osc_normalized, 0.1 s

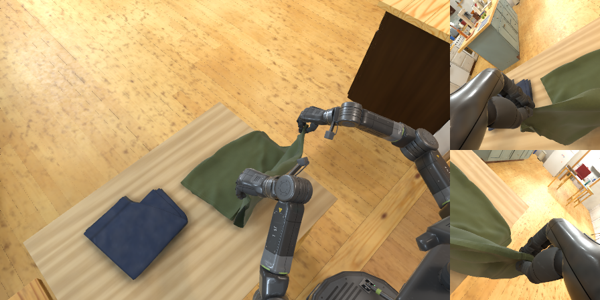R 704 -202 923, 15 4 -99, 97 19 16, 0, tips 14 38 124, 21 49 125, 5 48 125, -13 47 122, -28 49 109. L 637 180 1047, 14 3 -99, -97 -18 -14, 0, tips 15 -44 124, 22 -52 126, 4 -51 124, -13 -47 122, -28 -49 109. Base. Camera 370 532 1965, 39 -37 -85, -69 -72 -1

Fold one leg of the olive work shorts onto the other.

[0.031, 0.003, 0.007, 0.000, 0.000, 0.000, 1.00, 0.000, 0.000, 0.000, 0.000, 0.000, 0.000, 0.000, 0.000, 0.000, 0.000, 0.000, 0.000, 0.000, 0.000, 0.000, 0.064, 0.013, 0.008, 0.000, 0.000, 0.000, 1.00, 0.000, 0.000, 0.000, 0.000, 0.000, 0.000, 0.000, 0.000, 0.000, 0.000, 0.000, 0.000, 0.000, 0.000, 0.000, 0.000, 0.000, 0.000]
